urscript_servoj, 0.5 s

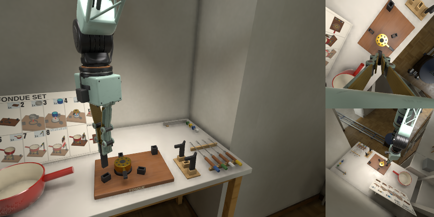R joints -12 62 65 -1 54 73, 1004 203 875, 0 -1 -100, -87 -49 1, 9. Torso joints 160. Camera 462 223 1200, 87 -36 -34, -37 -93 3
servoj([-0.2093, 1.0742, 1.1366, -0.0123, 0.9374, 1.2781])
rq_move(242)
set_torso([0.160])

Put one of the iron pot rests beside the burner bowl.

servoj([-0.2057, 1.0983, 1.1393, 0.0002, 0.9084, 1.3042])
rq_move(255)
